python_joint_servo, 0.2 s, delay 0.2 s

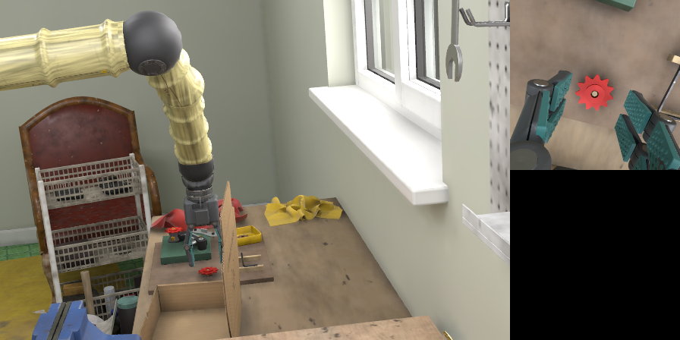R joints 98 34 44 97 -88 -49 -2, 732 -204 64, 0 -1 -100, 87 -48 0, 62. Torso joints 807. Base. Camera -84 -1774 720, 51 82 -25, 83 -54 -9
arm.servo_j([1.710, 0.596, 0.776, 1.690, -1.527, -0.857, -0.034])
arm.gripper.move(0.062)
torso.move(0.807)
base.move(0.000, 0.000, 0.000)

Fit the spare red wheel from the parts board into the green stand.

arm.servo_j([1.657, 0.586, 0.785, 1.656, -1.559, -0.837, -0.027])
torso.move(0.814)
